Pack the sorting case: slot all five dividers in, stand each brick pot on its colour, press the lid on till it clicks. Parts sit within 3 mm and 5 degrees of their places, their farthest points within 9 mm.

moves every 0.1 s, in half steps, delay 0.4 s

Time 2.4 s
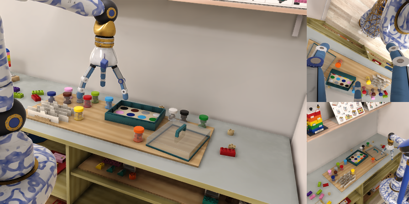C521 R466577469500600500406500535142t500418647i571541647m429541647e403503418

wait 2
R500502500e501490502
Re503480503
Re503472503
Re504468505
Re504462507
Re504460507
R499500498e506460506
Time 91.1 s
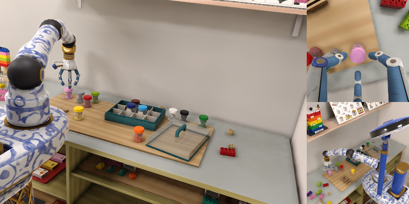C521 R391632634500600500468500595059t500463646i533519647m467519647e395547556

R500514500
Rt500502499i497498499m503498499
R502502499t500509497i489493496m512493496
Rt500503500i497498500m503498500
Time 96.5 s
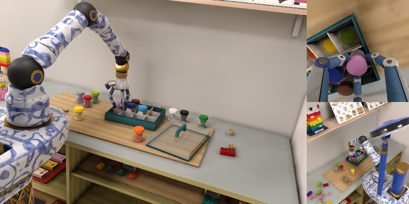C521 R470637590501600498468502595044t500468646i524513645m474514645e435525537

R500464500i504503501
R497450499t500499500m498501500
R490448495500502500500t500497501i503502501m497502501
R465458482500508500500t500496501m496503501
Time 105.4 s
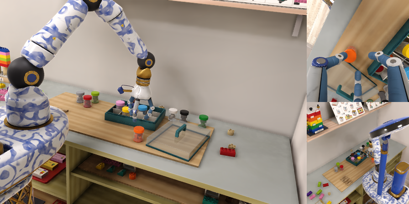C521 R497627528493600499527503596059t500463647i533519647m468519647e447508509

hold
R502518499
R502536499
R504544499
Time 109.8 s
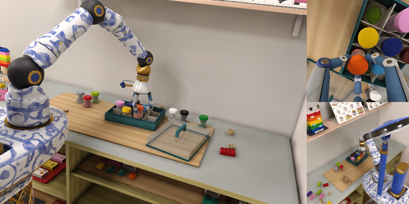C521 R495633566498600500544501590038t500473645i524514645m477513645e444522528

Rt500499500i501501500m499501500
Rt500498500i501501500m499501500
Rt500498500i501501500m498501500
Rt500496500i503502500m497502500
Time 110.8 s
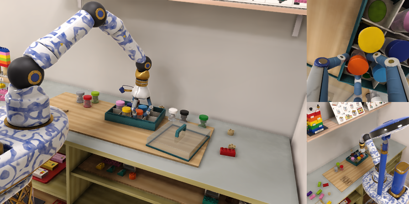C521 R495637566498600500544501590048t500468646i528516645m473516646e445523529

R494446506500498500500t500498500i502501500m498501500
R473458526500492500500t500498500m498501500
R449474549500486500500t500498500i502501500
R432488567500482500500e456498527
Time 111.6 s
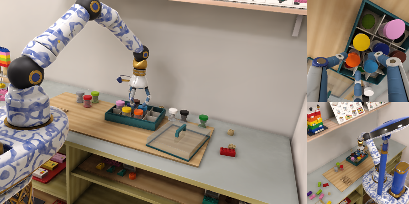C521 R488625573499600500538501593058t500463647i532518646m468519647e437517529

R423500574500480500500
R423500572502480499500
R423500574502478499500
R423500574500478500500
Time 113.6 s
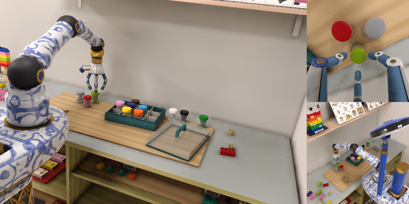C521 R431631627500600500485500599058t500463647i532519646m468519647e414541553

R497538499t500503500i498499500m502499500
R499526498t500505500i496498500m504497500
R500512500
Rm503498499
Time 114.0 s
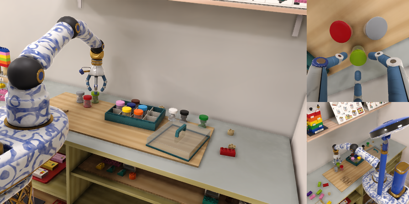C521 R431635627500600500485500599058t500463647i532519646m468519647e414543554

Rt500509497i489493496m511494496
R502500499t500503500i497498500m503498500
Rt500504501i497498501m502499501
Rt500502500i497498500m503499500
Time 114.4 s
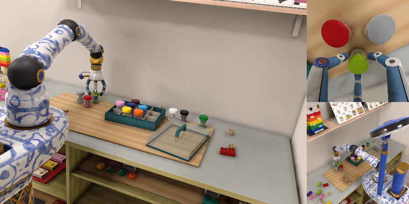C521 R430640627500600500485500599050t500467647i529517646m471516646e414545554

Rt500511496i485491494m514492494
R500496500t500519491i476486486m524486487
R500480500t500517492i478487488m521488489
R499458498t500515494i479488490m519489491
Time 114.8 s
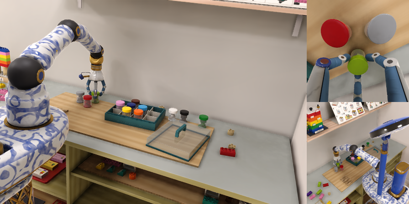C521 R431640627500600500485500599042t500471647i525515646m475514646e414545554

R501430496t500515494m520489491
R507412489t500516493i479487489m521489490
R526418464500504500500
R544440437500506500500
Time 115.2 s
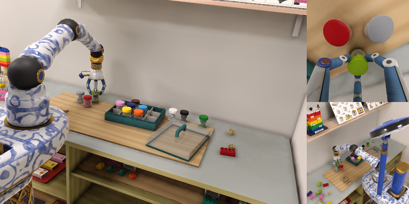C521 R430636627500600500485500599038t500473645i523514645m477513645e414542553

R557468416500508500500
R562490408498510501500
R563500405498510501500e517448456
R563502405498508501500
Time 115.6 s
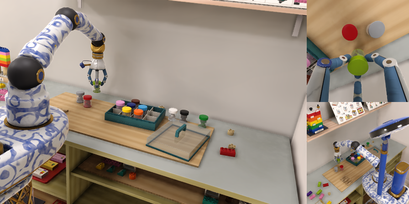C521 R435621619500600501487499599038t500473645i523514645m477513645e415528546

R563502405498508501500
R564502407497510499500
R561502410499510498500
R555502419500508500500
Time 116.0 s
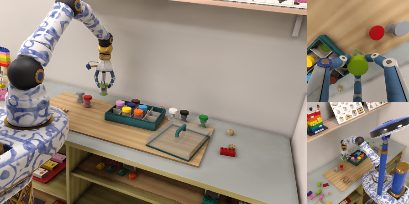C521 R449620600500600501494499600038t500473645i523514645m477513645e419516536

R544500437498506501500
R530500456498504501500
R514500479
hold
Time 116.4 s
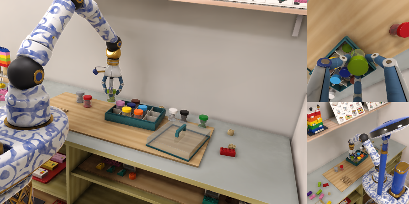C521 R462620581500600501500499600038t500473645i523514645m477513645e425509527

Rm520490490
hold
R500502500
R500520500
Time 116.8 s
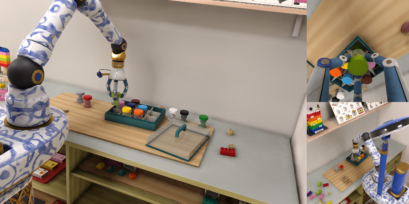C521 R466620575500600500502500600038t500473645i523514645m477513645e426508525

R498540501
R498558501499500498500
R499566498i478487488
R499556498
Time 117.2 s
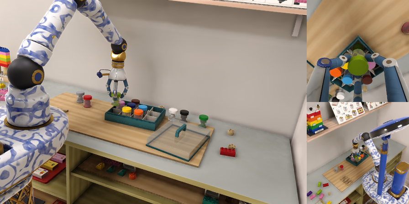C521 R466622575500600500502500600038t500473645i523514645m477513645e427508526

R499540498t500512495i483490492m516492494
R500520500t500504499i494496498m506497499
R500508500t500499500i501500500m499500500
R500502500t500499500i501501500m499501500
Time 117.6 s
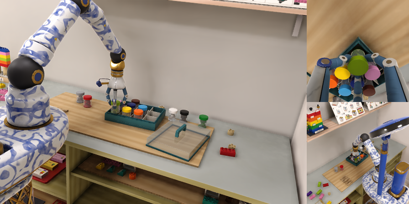C521 R466635575500600499502500600038t500473645i523514645m477513645e430514531

Rt500498500i501501500
Rt500497500i501501500m498501500
Rt500494501i504502500m496502500
Rt500492501i506503501m494503500
Rt500491501i507504501
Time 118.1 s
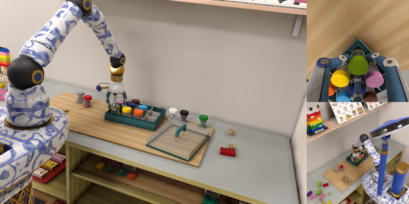C521 R466637575501600500502500600042t500472645i525515646m475514646e430516532

R500498500t500491502i508504502m497502501
R500484500i509504502
R498466501t500500501i509504502
R496450501t500503500i502501500
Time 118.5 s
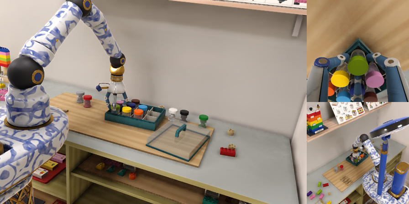C521 R466637575501600500502500600050t500466646i527516645m470517646e430516532

R492442507500496500500t500502500i499500500m499501500
R473456521500484500500
R454476538498470501500i498499500
R440492549498462501500
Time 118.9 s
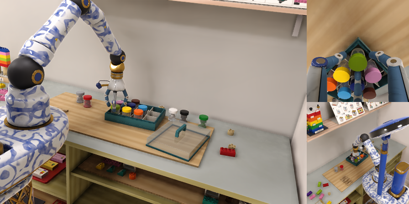C521 R465631576501600500502500600060t500462647i535520647m469518647e429512529

R435498553501462502500
R437500552501462502500
R437500552500462500500
R435500553500460500500
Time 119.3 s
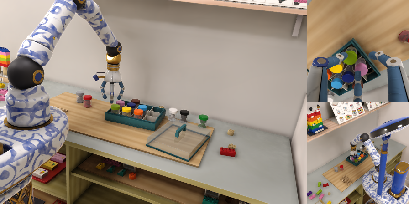C521 R457625582501600499483501599059t500463647i533519647m468519647e424510529

R437498550503460501500
R437500550501462502500
R437502552500462500500
R439508552500464500500
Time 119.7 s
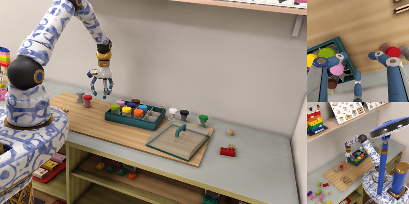C521 R443625594501600499457501590059t500463647i533519647m468519647e420513533

R444514546503466501500
R459526530503476501500
R478532516500486500500
R492522507500494500500
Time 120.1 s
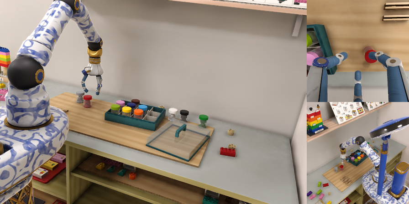C521 R430625604501600499434501575059t500463647i533519647m468519647e416517539

hold
R500500500
hold
R500502500
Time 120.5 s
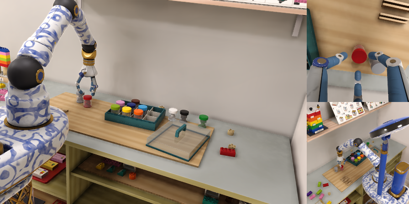C521 R424631609500600499425501566059t500463647i533519647m468519647e415522543

R499516498e494506506
R497532499
R497542499
R497540499t500504500i497499500m502499500
